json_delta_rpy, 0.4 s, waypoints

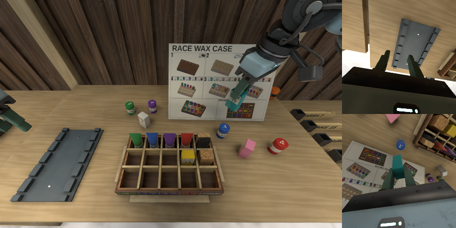R 511 -204 197, 16 10 -98, -57 82 -1, 25. L 424 439 146, 0 -1 -100, 0 -100 1, 48. Base. Head 0 47. Camera 215 0 423, 68 0 -73, 0 -100 0

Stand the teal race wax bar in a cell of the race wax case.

{"right": {"position": {"x": -58.2, "y": 137.3, "z": -7.1}, "rotation": {"roll": 0.0, "pitch": 0.2, "yaw": 23.9}, "grip": 0.20}, "left": {"position": {"x": 0.1, "y": 0.1, "z": 0.1}}}
